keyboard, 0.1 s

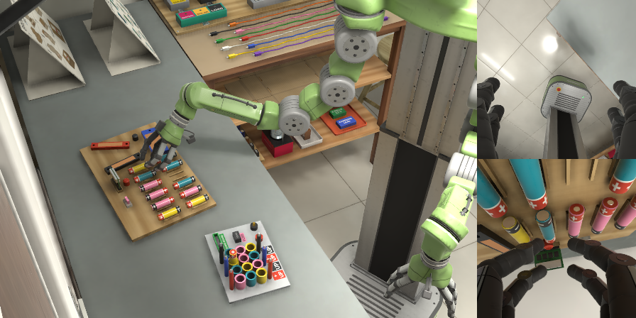R -287 1333 1366, -58 71 -41, 44 -15 -88, 26, tips 19 -21 147, 18 21 147, -18 21 146, -18 -20 147. L 418 1254 821, 0 100 0, -93 0 36, 126, tips 18 74 147, 18 -74 147, -18 -74 147, -18 74 147. Base. Camera 1415, -1 70 72, 100 1 0

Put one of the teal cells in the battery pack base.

R> a2 f1 w2 q1
